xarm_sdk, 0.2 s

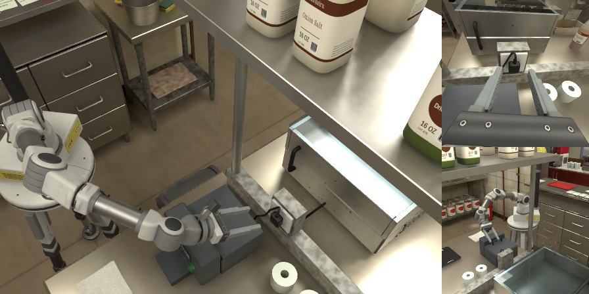R 754 -226 1088, 76 50 -42, 55 -83 0, 49. Camera 748 -754 2051, -9 62 -78, 99 14 0
arm.set_servo_cartesian([754.2, -225.8, 1087.7, -180.0, -65.4, 33.6])
arm.set_gripper_position(517)

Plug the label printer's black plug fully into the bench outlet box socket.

finish()
